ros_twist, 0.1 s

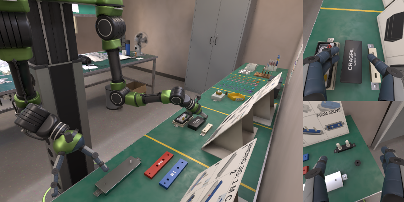R 469 -254 151, 74 -19 -65, -26 -97 0, 126, tips 0 -75 146, 12 74 147, -12 74 147. L 520 488 65, 1 70 -71, 100 -4 -2, 68, tips 0 43 146, 12 -42 147, -12 -42 146. Base. Camera 853 -443 596, -54 73 -43, 79 61 5

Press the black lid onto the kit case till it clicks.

right_twist: {linear: {x: 0.000, y: 0.000, z: 0.000}, angular: {x: 0.00, y: 0.00, z: 0.00}}
right_gripper: {position: 0.126}
right_thumb: {thumb_x: 0.000, thumb_y: 0.000, thumb_z: 0.000}
right_index: {index_x: 0.000, index_y: 0.000, index_z: 0.000}
right_middle: {middle_x: 0.000, middle_y: 0.000, middle_z: 0.000}
left_twist: {linear: {x: -0.004, y: 0.002, z: -0.007}, angular: {x: 0.00, y: 0.00, z: 0.00}}
left_gripper: {position: 0.068}
left_thumb: {thumb_x: 0.000, thumb_y: 0.000, thumb_z: 0.000}
left_index: {index_x: 0.000, index_y: 0.000, index_z: 0.000}
left_middle: {middle_x: 0.000, middle_y: 0.000, middle_z: 0.000}
cmd_vel: {linear: {x: 0.000, y: 0.000}, angular: {z: 0.00}}
